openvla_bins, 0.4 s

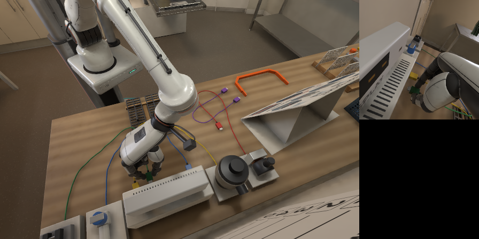R -104 177 534, 7 74 67, -95 25 -17, 5, tips 22 47 176, 23 84 178, 9 64 89, -14 61 79, -31 59 72. Base. Camera 604, 0 -57 -82

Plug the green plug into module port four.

130 132 125 129 131 129 0 128 128 128 128 127 128 128 128 128 128 128 128 128 128 128 128 128 128
